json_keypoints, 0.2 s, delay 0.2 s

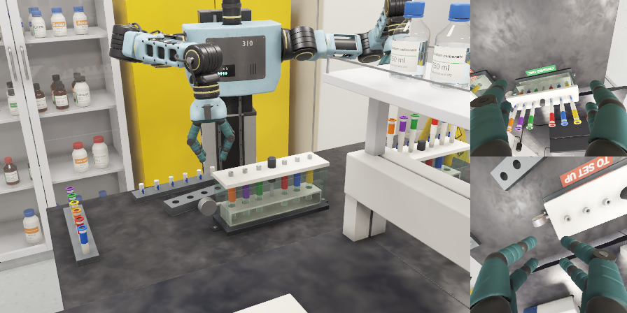R 603 -151 214, 12 3 -99, 15 99 5, 33, tips 18 -24 131, 19 25 131, -19 24 131, -19 -24 132. L 340 462 292, 26 0 -97, 0 100 0, 112, tips 19 66 131, 19 -66 131, -19 -66 131, -19 66 131. Base. Camera 1608 -273 615, -91 16 -38, 18 98 -3
{"right": {"points": [588.6, -155.0, 333.5, 598.7, -176.8, 213.0, 606.3, -124.9, 215.7], "thumb": [18.5, -24.0, 131.0], "index": [18.6, 24.8, 130.8], "middle": [-18.6, 24.1, 131.5], "ring": [-18.6, -23.8, 131.6]}, "left": {"points": [309.0, 461.7, 408.4, 340.2, 527.5, 292.4, 340.3, 395.8, 292.6], "thumb": [18.6, 66.1, 131.0], "index": [18.6, -66.1, 131.0], "middle": [-18.6, -66.1, 131.0], "ring": [-18.6, 66.1, 131.0]}, "base": [0.0, 0.0, 0.000]}

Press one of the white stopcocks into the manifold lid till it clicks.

{"right": {"points": [543.8, -150.1, 315.3, 551.5, -169.4, 195.3, 568.2, -131.2, 197.5], "thumb": [18.5, -17.7, 131.0], "index": [18.6, 18.9, 130.8], "middle": [-18.6, 18.1, 130.5], "ring": [-18.6, -18.9, 130.6]}, "left": {"points": [309.3, 461.9, 408.2, 340.5, 527.7, 292.3, 340.6, 396.0, 292.3]}, "base": [-0.2, -0.1, 0.000]}
